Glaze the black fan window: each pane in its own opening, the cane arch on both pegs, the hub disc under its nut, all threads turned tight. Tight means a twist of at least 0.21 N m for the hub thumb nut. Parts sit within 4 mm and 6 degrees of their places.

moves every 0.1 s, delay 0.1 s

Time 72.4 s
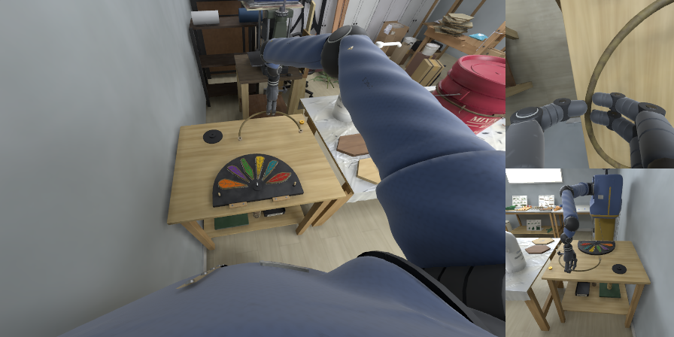C554 R528668483500600500495500400006t500484658i515513661m485512661e561548381 E496554

R500498497
Ri500486491
hold
R500497498499500500500
R500490497496500502500
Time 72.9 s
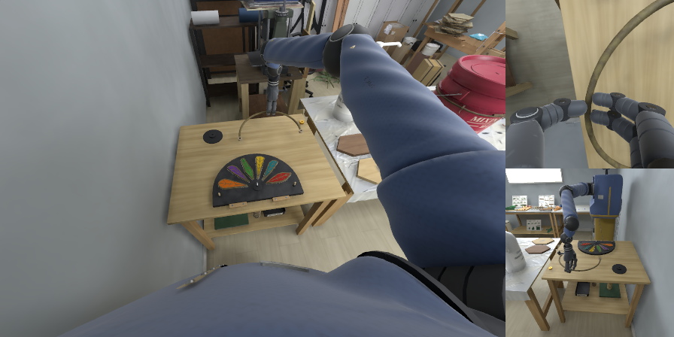C554 R528667482500600500495500400006t500484658i515513661m485512661e560548381 E496554

R499484493494500504500
R495485480495499504500
R492490464496499502500
R490494454
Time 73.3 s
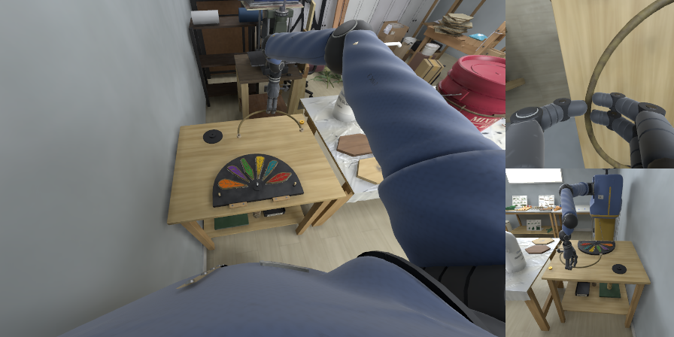C554 R527662474495600493496493400006t500484658i515513661m485512661e567543380 E496554

R487498450498500501500
R485499449499499501500
R484499448
R485499448e526497494
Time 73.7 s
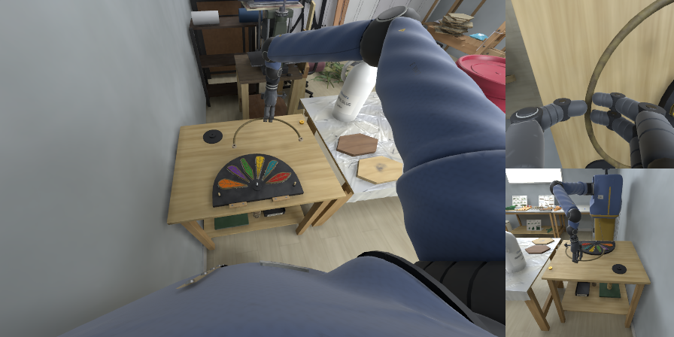C554 R520662453495600493497493400006t500484658i515513661m485512661e586539376 E496554

R485499448498499500500e522497494
R485499447e521499494
R486499447e518502495
R486499448e517502495
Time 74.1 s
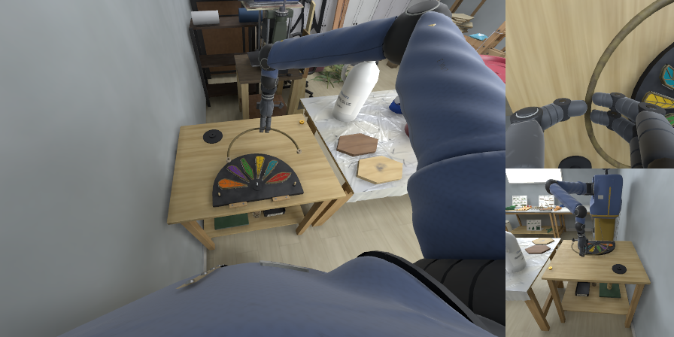C554 R514661431495600493498493400006t500484658i515513661m485512661e597537373 E496554

R485500448498499501500e514504496
R485500447e510504497
R485500448499499500500e507504498
R486501452e504506499
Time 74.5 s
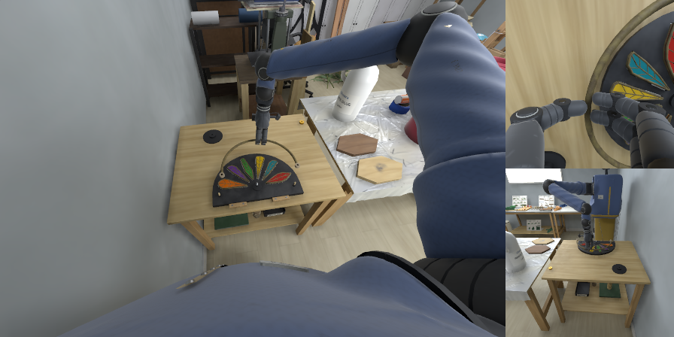C554 R507662409495600492499492400006t500484658i515513661m485512661e602537371 E496554

R488504459e502508500
R493509474e500510501
R497513489e500510501
R498510496
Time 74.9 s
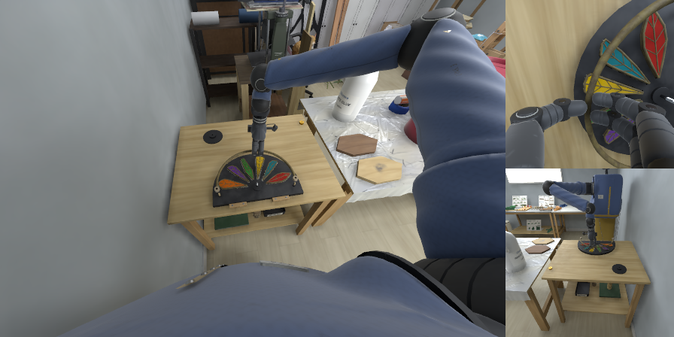C554 R504666398495600492499492400006t500484658i515513661m485512661e603540372 E496554

R499504498
R499498499
hold
hold
hold
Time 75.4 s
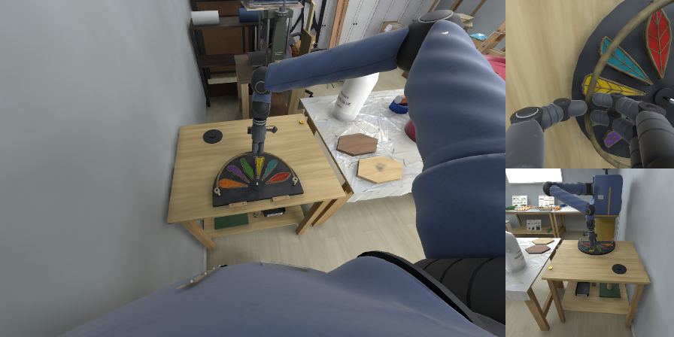C554 R504667397495600492499492400006t500484658i515513661m485512661e603540372 E496554

R499499500
R499499501
hold
hold
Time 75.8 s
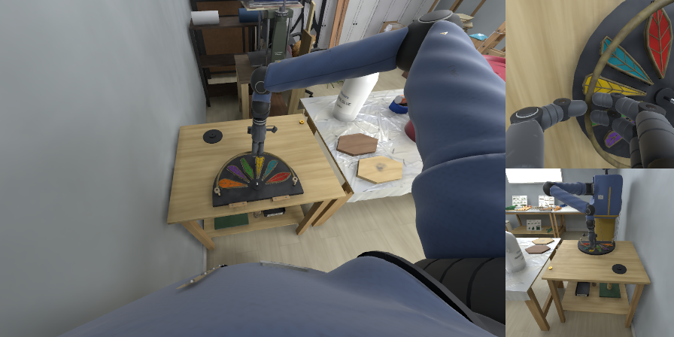C554 R504667398495600492499492400006t500484658i515513661m485512661e602540372 E496554

hold
R501500498499499500500
R502502497
R502504497t500515491i500485490
R501504498
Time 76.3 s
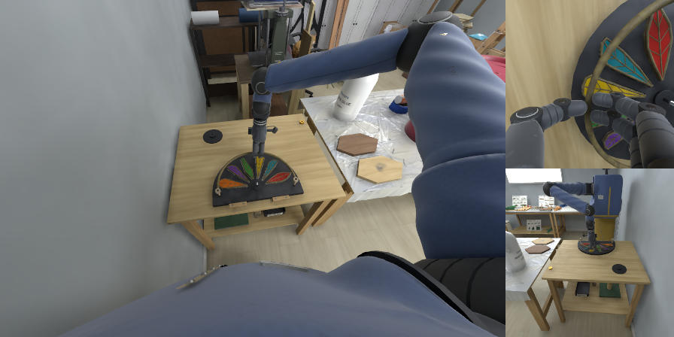C554 R505668397495599491500491400006t500484658i515513661m485512661e603541372 E496554

hold
hold
hold
R499500499
R499501499500501500500
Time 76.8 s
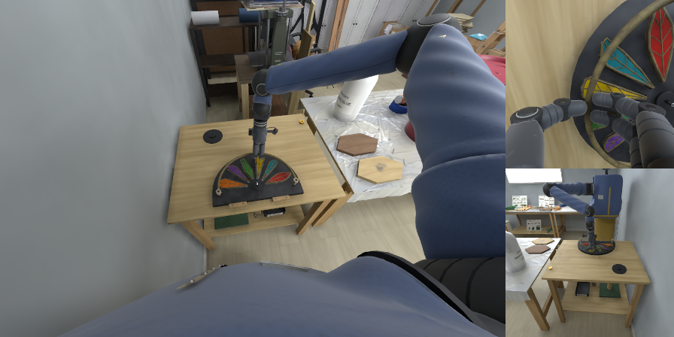C554 R505669397495599491500491400006t500484658i515513661m485512661e603542372 E496554

R500502499
R500503500
R499506500
R499508499
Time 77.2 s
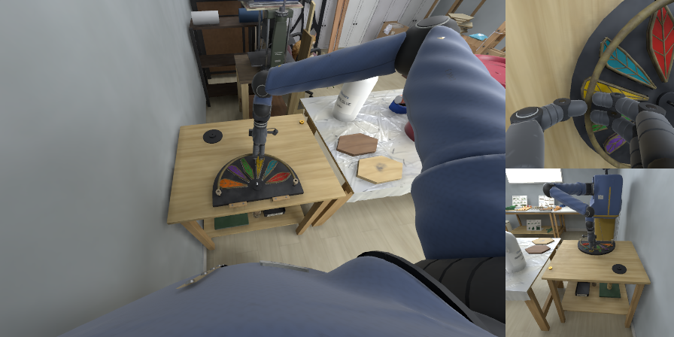C554 R505671397495599491499491400006t500484658i515513661m485512661e603543372 E496554

R499508498
R499506498
R499503499
hold
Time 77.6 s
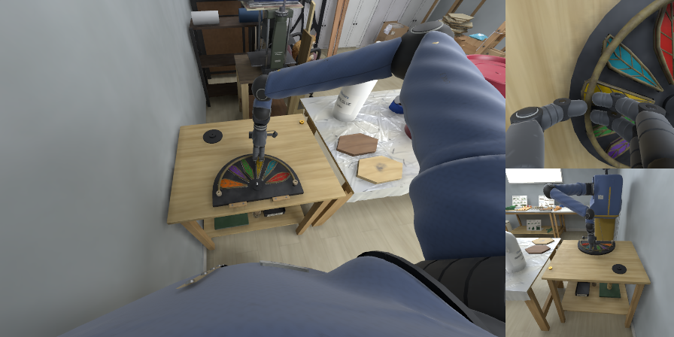C554 R505674397495599491499491400006t500484659i515513661m485512661e603545372 E496554

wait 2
Rt500507496i500492495m500494496
Rt500500501i500499500m500499500
R499498499t500498500i500502500m500502500
Rt500497500i500503500m500503500
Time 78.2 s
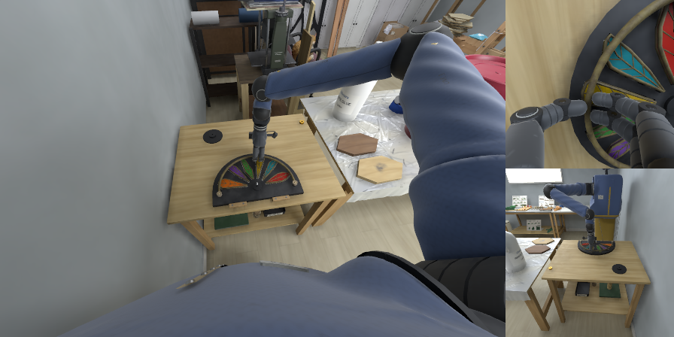C554 R505675397495599491500491400006t500484659i515513661m485512661e603545372 E496554

Rt500496499i500505500m500505500
Rt500495500i500507500m500508500
Rt500497500i500505500
hold
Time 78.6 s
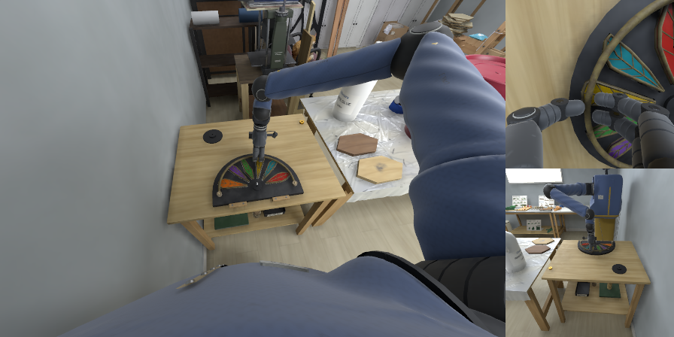C554 R505674397495599491500491400016t500479659i515518661m485518661e603545372 E496554

Rm500501500
hold
hold
R499498499
hold
Ri500500499
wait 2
R498486500500499500500t500492500i500508500m500508499
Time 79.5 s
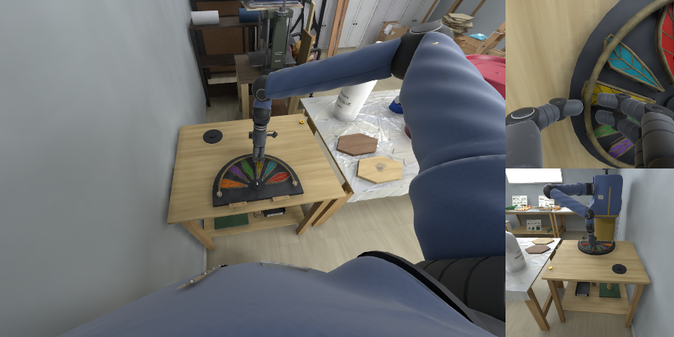C554 R505674397495599491500491400019t500478659i515520660m485520661e602545372 E496554

R493476504501498500500t500485501i500515501m500515500
R476481515501495499500
R459494527501491499500e448493515
R449499534501489498500e439495516
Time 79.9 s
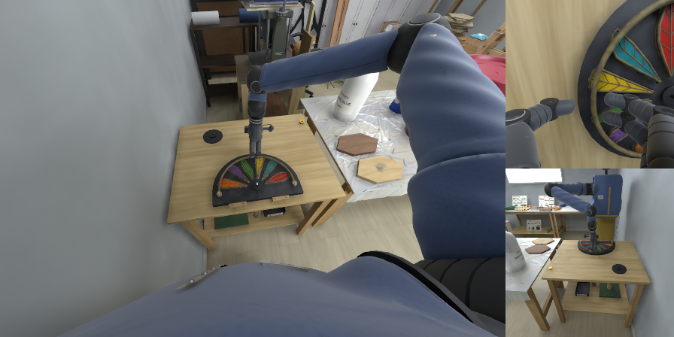C554 R495668404496600491507491401047t500464660i515534661m485534661e591541376 E496554

R448498535502489499500e437500513
R450499534503489499500e437503510
R450498534503489499500e437502507
R449498534503489500500e434501503
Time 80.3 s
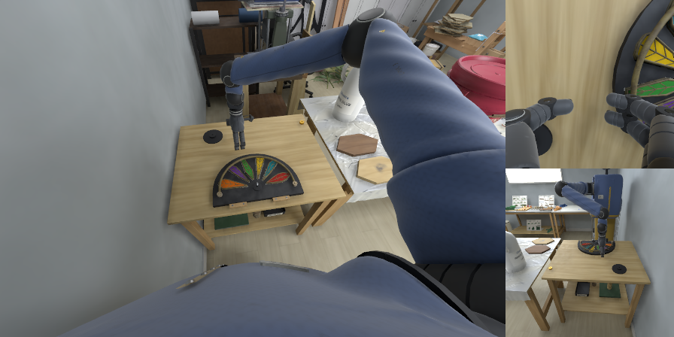C554 R474669420499600492524492403049t500463660i515535661m485535661e564541380 E496554

R449499534503488500500e433503500
R449498534504488499500
R450498534504489499500
R452500532503490500500
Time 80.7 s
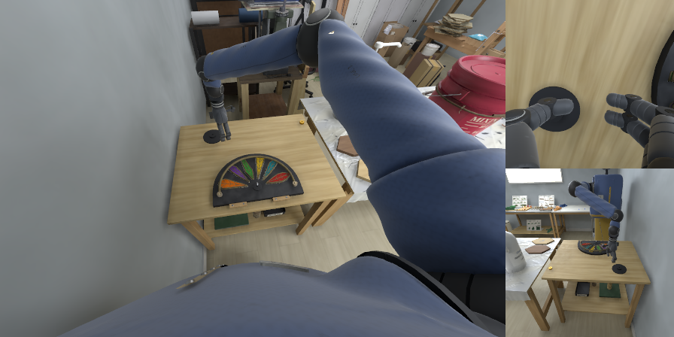C554 R452668436501600494541494409049t500463660i515535661m485535661e533542379 E496554

R456500530503490500500
R470508521503493500500
R485516509503497500500
R497513503
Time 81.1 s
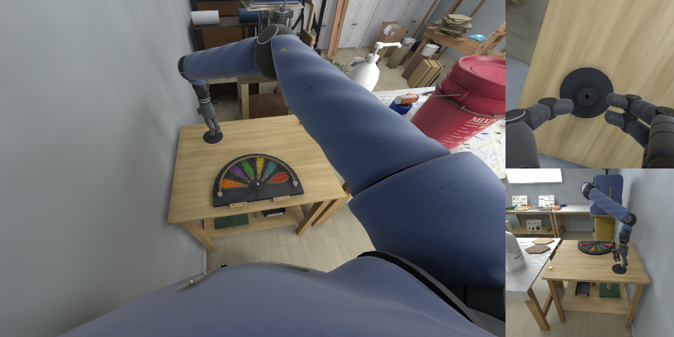C554 R440672445502600496550496413049t500463660i515535661m485535661e513548375 E496554

R500505500
hold
hold
hold
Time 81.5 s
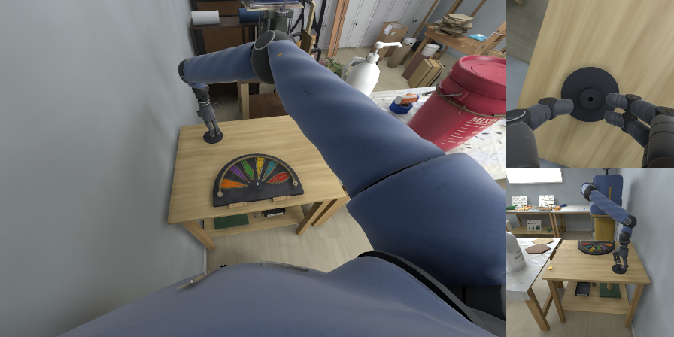C554 R439673446501600498550497413049t500463660i515535661m485535661e512549375 E496554

hold
hold
R501499498
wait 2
R500499499
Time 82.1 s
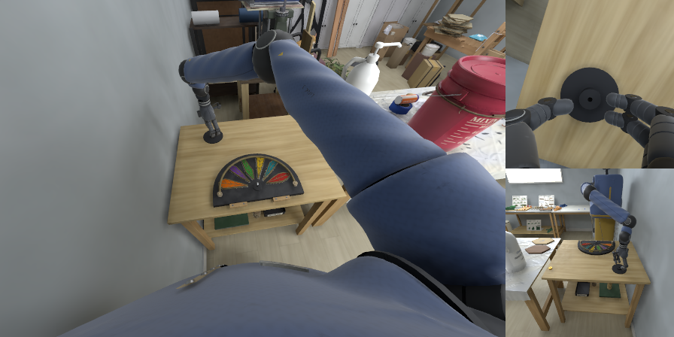C554 R440673446501600498550497413049t500463660i515535661m485535661e513549375 E496554

hold
R500503498t500501500m500499500
R500510498t500504499i500497499m500497499
R499516498t500502500i500499500m500499500
R499517498t500504499i500497499m500497499
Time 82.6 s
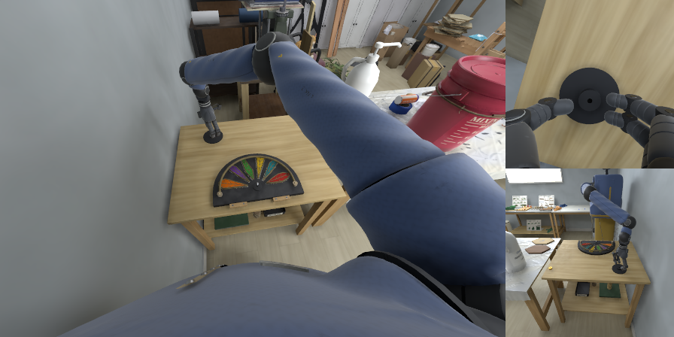C554 R440677445501600497550497413046t500465659i515534660m485534660e512552375 E496554

R500512499t500499500i500499500m500499500
R500505499t500503498i500497499m500497499
Rt500499500i500501500m500501500
Ri500501500m500501500
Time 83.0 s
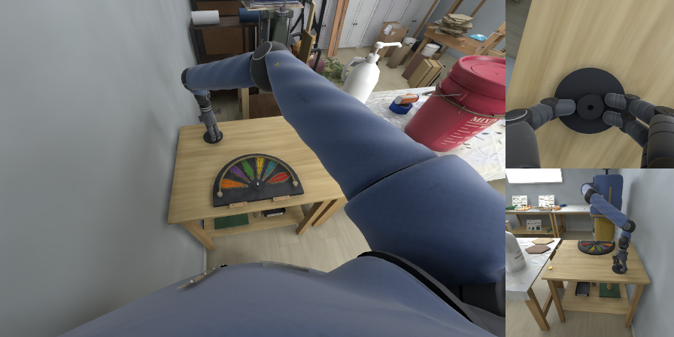C554 R439681445501600498550497413042t500467658i515532660m485532660e511555374 E496554

hold
R501499499t500506500i500495500m500495500
Rt500506500i500495500m500495500
R500500498i500495500
Rt500503500i500495500m500495500
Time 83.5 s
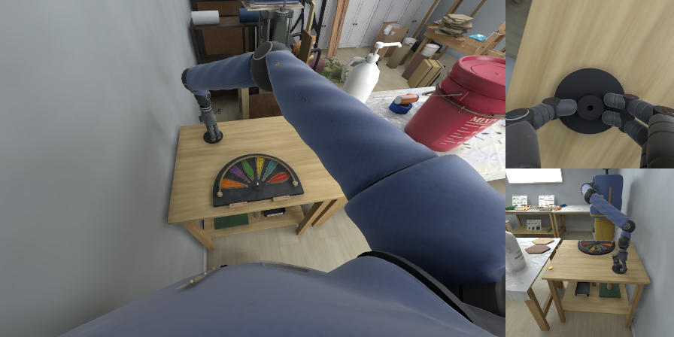C554 R440681446501600498550497413035t500471659i515529660m485529660e511555374 E496554

Rt500497500i500495500m500495500
Rt500499500i500499500m500499500
Rt500503499i500498499m500498499
Rt500508497i500496498m500497498
Rt500509496i500495497m500495497
Rt500509497i500493498m500493498
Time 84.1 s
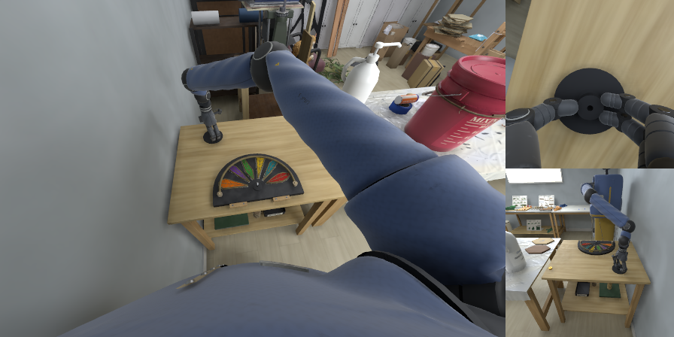C554 R439682445501600498550497413031t500472658i515526660m485526659e511555374 E496554

Rm500493498
Ri500493498
hold
R500494499i500492497
R500482499
R503467496500499500500
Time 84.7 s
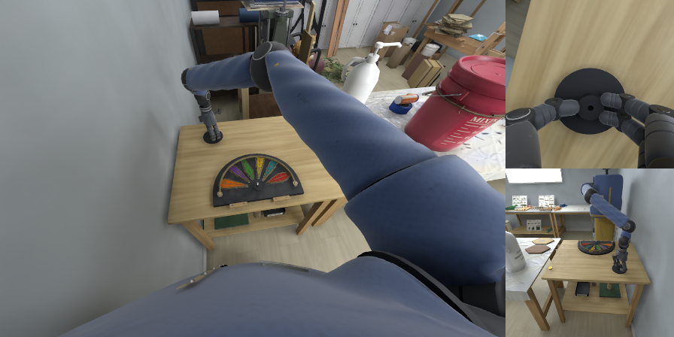C554 R440680445502600497550497413031t500473658i515526660m485526660e512552375 E496554

R508455488500497500500
R515457477500494500500
R525472465500491500500
R532488456499488500500e550475507
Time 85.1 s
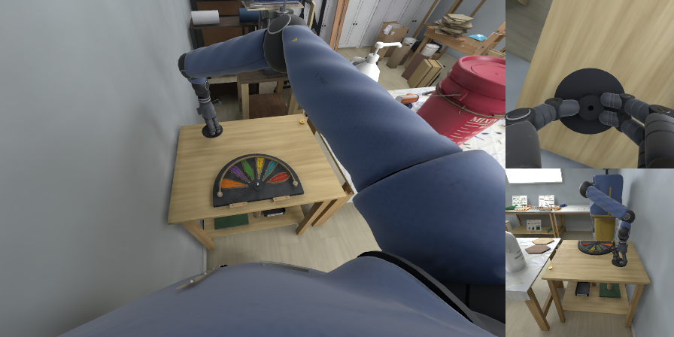C554 R444663438502600499555498417031t500473658i515526660m485526660e529537378 E496554

R535496452498487500500
R534499450498487500500
R535499450499487500500
R535500450499487499500
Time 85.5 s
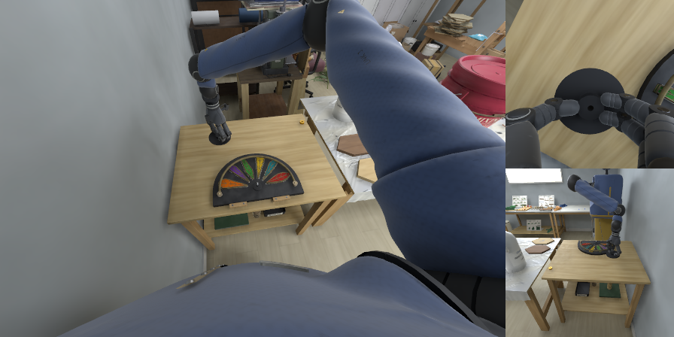C554 R459662418501600499570499429031t500473658i515526660m485526660e551528379 E496554

R535499450498487499500
R534499450498487499500e535489497
R535500450499487499500
R535500450499487499500
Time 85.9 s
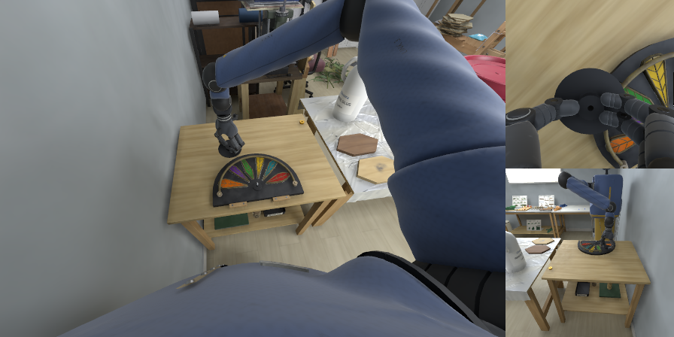C554 R474662396502600500583498444031t500473658i515526660m485526660e567523377 E496554

R534500450498487500500
R534500450498487500500e531494494
R535500450499487499500
R534500450499487499500
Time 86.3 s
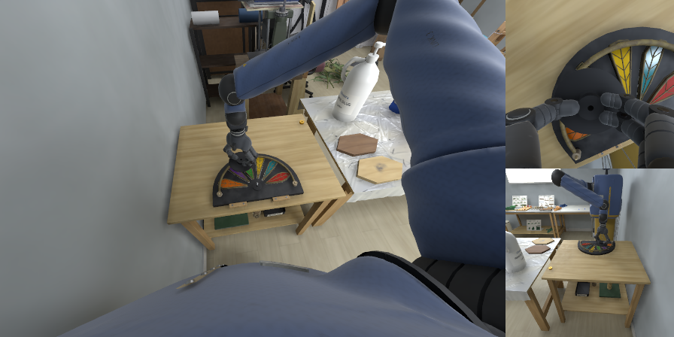C554 R489662375502600500592498462031t500473658i515526660m485526660e581519375 E496554

R533500452499487499500
R529502458499489499500e520499495
R519507472499493499500
R509509485499496499500
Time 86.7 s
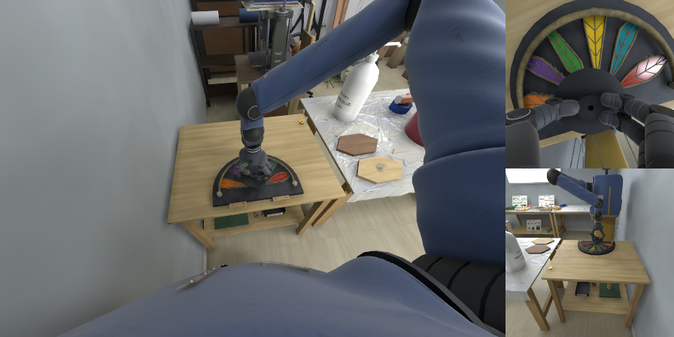C554 R502662356502600501598498479031t500473658i515526660m485526660e589519373 E496554

R503506494
R500501498
hold
R499498499499500500500
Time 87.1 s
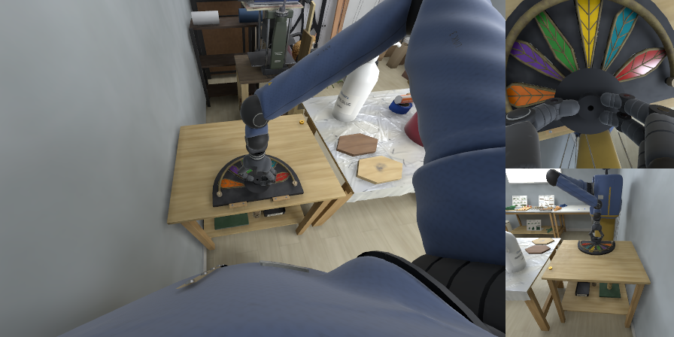C554 R503665354503600500598497481031t500473658i515526660m485526660e589520373 E496554

Rt500507498m500492497
hold
hold
hold
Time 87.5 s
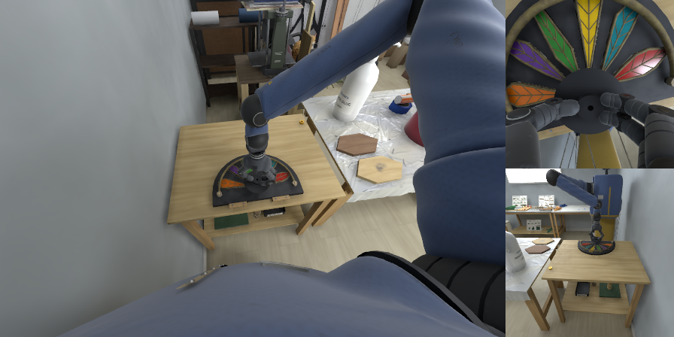C554 R503665354503600499598497481031t500472658i515525660m485526660e589520373 E496554

hold
R498499499
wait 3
R500499499
R500501499
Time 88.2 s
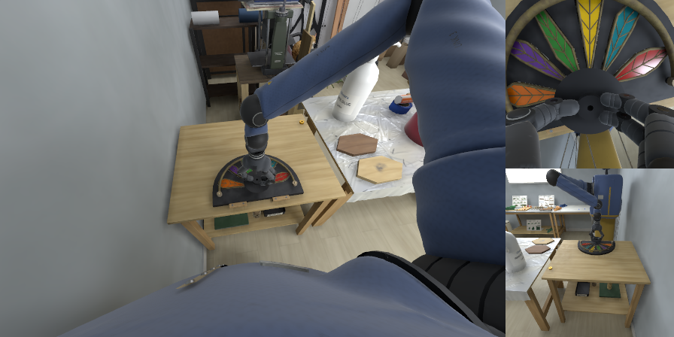C554 R503665354503600499598497481031t500472658i515525660m485526660e589520373 E496554

R500503500
R500504500
R500504499501500500500
R499504499
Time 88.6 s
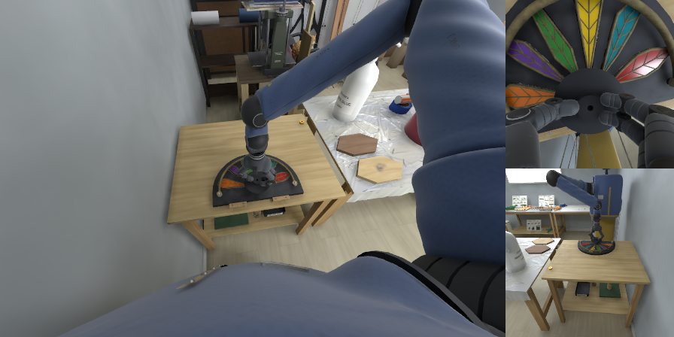C554 R503667354503600499598497481031t500472658i515525660m485526660e589522373 E496554

R499504499
R499504499
R499504499
R499504499
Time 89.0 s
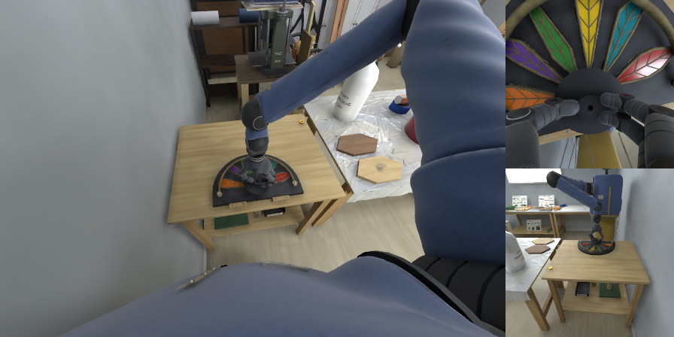C554 R503669354503600500598497481031t500472658i515525660m485526660e589524374 E496554

R499504499
R499504499
R499504499
R500504499
